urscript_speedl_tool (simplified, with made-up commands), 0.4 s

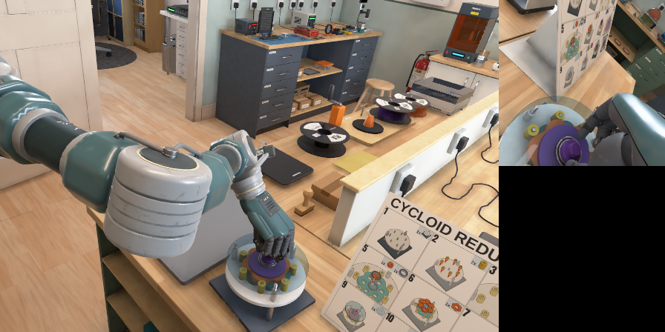R 103 530 562, 0 100 0, 81 0 -59, 16, tips 14 25 125, 15 68 125, 6 43 72, -10 40 64, -22 39 58. Base. Camera 659, 6 51 86, 99 -12 0

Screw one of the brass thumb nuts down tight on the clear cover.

speedl(in_tool([0.001, 0.001, -0.016, 0.00, 0.00, 0.00]), a=5)
rq_move(213)
set_thumb([0.000, 0.000, 0.000])
set_index([0.000, 0.000, 0.000])
set_middle([0.000, -0.001, 0.004])
set_ring([0.000, 0.000, 0.000])
set_little([0.000, 0.000, 0.000])
set_base([0.000, 0.000, 0.000])
